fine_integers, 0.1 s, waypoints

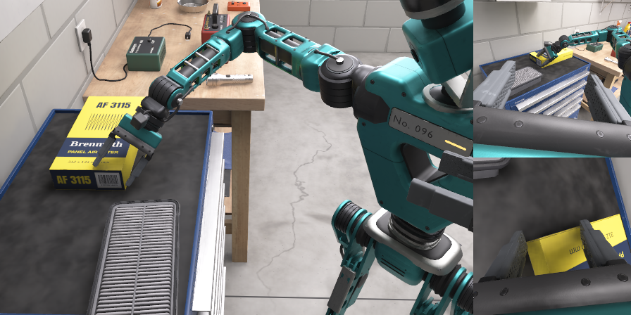R 460 -510 54, 73 -5 -69, 49 -67 56, 72. L 335 110 333, 9 -99 -7, -99 -7 -15, 94. Camera 823 258 698, -55 -57 -60, -72 69 0
46041,-50974,5373,23770,10329,9922,7210,33461,10977,33284,12520,-13339,13419,9400

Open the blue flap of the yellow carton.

46163,-51037,4122,22988,9970,9924,7100,33620,10822,33242,12534,-13340,13401,9400
